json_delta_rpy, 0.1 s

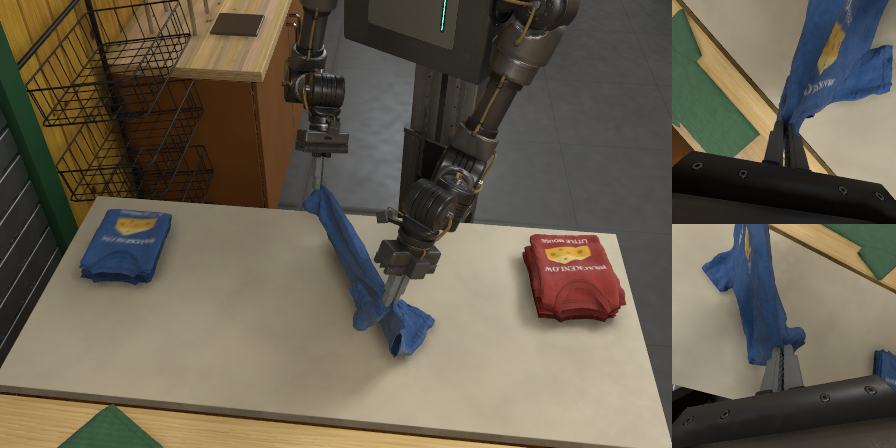R 382 -61 222, 48 25 -84, 82 -47 33, 3. L 571 255 225, 39 -9 -92, -80 47 -38, 4. Base. Camera 1289 663 1205, -58 -43 -69, -59 80 0

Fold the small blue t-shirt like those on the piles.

{"right": {"position": {"x": 12.6, "y": -6.0, "z": 9.7}, "rotation": {"roll": -1.3, "pitch": -1.4, "yaw": 1.9}, "grip": 0.00}, "left": {"position": {"x": 0.5, "y": -0.5, "z": 9.0}, "rotation": {"roll": -1.1, "pitch": -1.2, "yaw": 2.0}, "grip": 0.06}}
